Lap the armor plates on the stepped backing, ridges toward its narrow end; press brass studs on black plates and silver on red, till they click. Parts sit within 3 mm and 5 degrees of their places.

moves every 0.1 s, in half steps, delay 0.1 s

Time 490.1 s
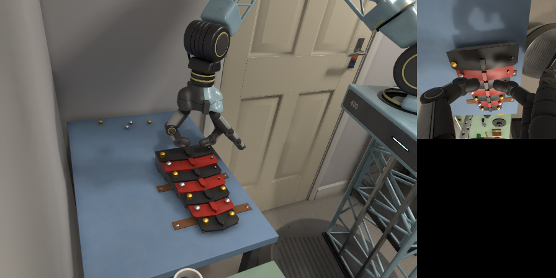C532 R500614420498600492597503522024t500475658i530620661m500522660r470625657e563475495

R412500593512528501500
R412500591512528501500i500503497
R412500591512530501500i500506494e478526499
R411500589512530501500
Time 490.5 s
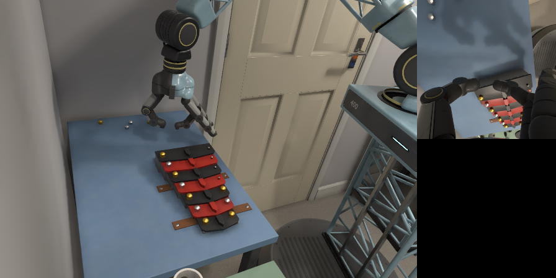C532 R481614441498600501600502501024t500475658i530618663m500522660r470624657e561478495

R411504589512530499500
R412508591512528499500
R413522588512528499500
R417538584512528499500e450570488
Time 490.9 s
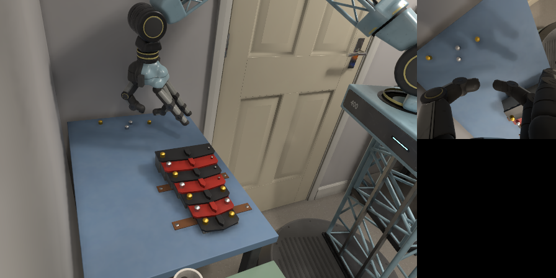C532 R463615460502600508598500479024t500475658i530619662m500522660r470624657e555486495

R428552571510524499500
R442556559508520499500
R460546539506514499500r500500499
R474536521504508502500
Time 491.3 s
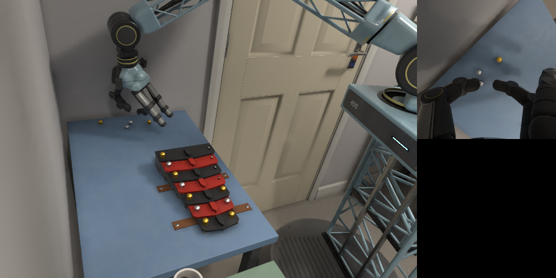C532 R449625476507599513593499463024t500475658i530619662m500522660r470624657e545502493

R489522507r500501499
R498510502502500502500r500503497
Rr500503497
R500502498r500505496
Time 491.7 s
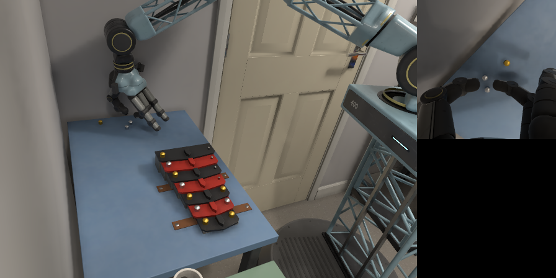C532 R447629478506599514592500461024t500475658i530619662m500522660r470621660e542507492

Rr500503497
hold
Rr500504496
Rr500503497
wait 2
R498508502500502500500t500501500m500499500r500505496
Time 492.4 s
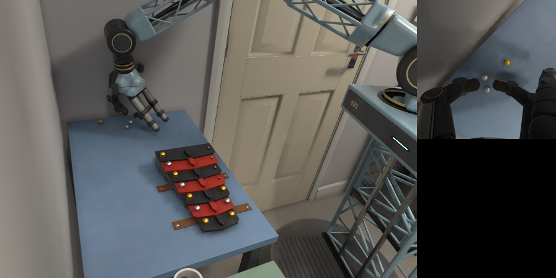C532 R447630477506599514592500461024t500475658i530619662m500522660r470619662e542507491

R498518502t500503499i500504496m500495498r500504497
R498524502t500501500i500506495m500499500r500505495
R500522500t500503499i500504496m500495498r500501499
R500518500t500501500i500504497m500501501r500502498
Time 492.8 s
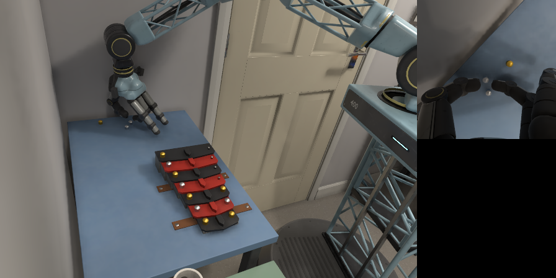C532 R446633478506599514592500460020t500476658i530620661m500520659r470623659e541509491

R500516500i500503497m500499501
R500512500t500504500m500497501
R500508498i500502498m500496500r500501499
Rt500505500m500495500
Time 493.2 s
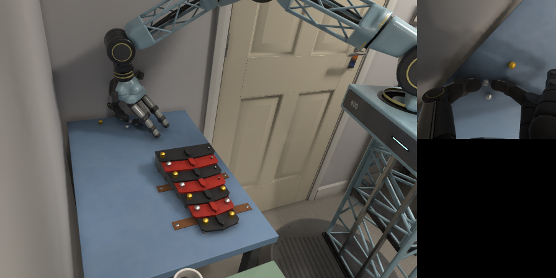C532 R446637478506599514592500460016t500479658i530624658m500518660r470624657e541511491

Rt500504500m500495500
Rt500504500m500495500
Rt500504500m500495500
Rt500500499m500498499
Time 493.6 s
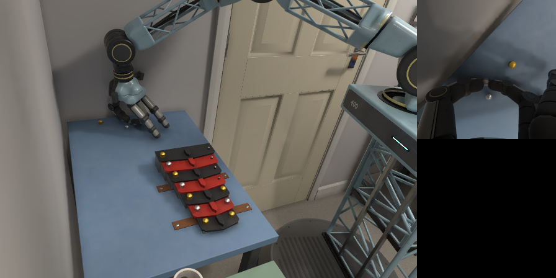C532 R446637478506599514592500460007t500483658i530625657m500513660r470625657e540511491

Rt500501498i500496504m500496497r500496504
R502500500i500493506r500493506
R500488500t500504498i500493506m500495497r500493506
R500470498i500495504m500494498
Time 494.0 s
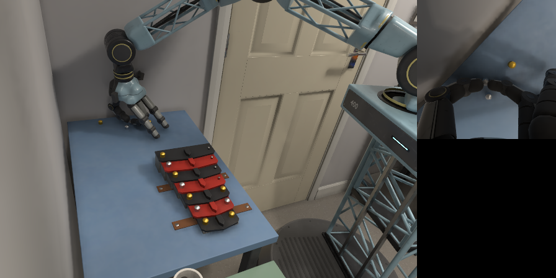C532 R446636478506599514592500460007t500482658i530620661m500512659r470620661e540511491

R504446496500498500500t500505498i500494504r500494504
R511426491500494500500t500505498i500493505m500492497r500494505e521454508
R524418479500488500500t500506497i500492505m500492495r500493505
R540426463500482500500i500492505m500490495r500493505
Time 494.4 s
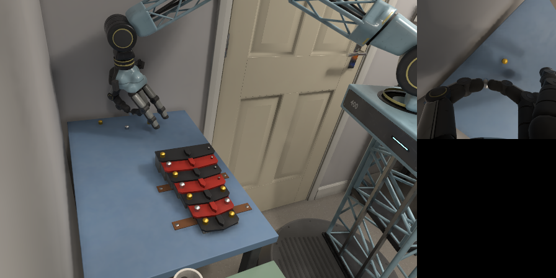C532 R448624476505599515593500463006t500482658i530613666m500512660r470614666e543504491

R556448445500474498500t500507496i500492505r500497502
R571470432500468498500i500492505m500489494r500496502
R580488426500466498500t500508496i500492504m500488494r500496502e532446500
R583496420500464498500i500493503m500488493r500495503e530452499
